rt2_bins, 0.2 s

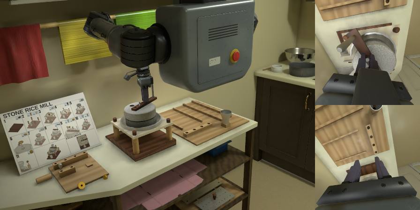R 384 -267 272, 0 0 -100, -99 15 0, 44. L 464 -33 239, -1 0 -100, -94 33 1, 14. Base. Camera -748 723 776, 77 -52 -37, -58 -81 -6

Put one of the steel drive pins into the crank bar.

0 128 128 128 128 128 128 137 141 138 128 128 128 128 255 128 128 128
